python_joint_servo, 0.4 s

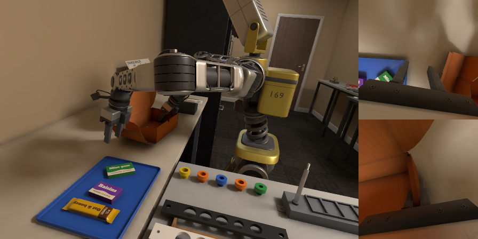R joints 93 21 -119 112 -132 70 -72, 450 -55 884, 52 -1 -85, -2 -100 0, 9. L joints 106 68 -119 106 -95 65 -142, 455 342 936, 21 -1 -98, -2 -100 0, 48. Torso joints 432. Base. Camera 7 909 1277, 31 -89 -34, -93 -36 9
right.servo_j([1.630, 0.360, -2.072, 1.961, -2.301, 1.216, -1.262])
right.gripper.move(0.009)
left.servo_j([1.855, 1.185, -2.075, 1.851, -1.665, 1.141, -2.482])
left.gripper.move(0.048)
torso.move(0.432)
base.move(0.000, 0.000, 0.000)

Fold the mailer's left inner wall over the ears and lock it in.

right.servo_j([1.613, 0.355, -2.092, 1.951, -2.350, 1.217, -1.238])
right.gripper.move(0.000)
left.servo_j([1.911, 1.045, -2.051, 1.991, -1.717, 1.138, -2.200])
left.gripper.move(0.051)
torso.move(0.429)
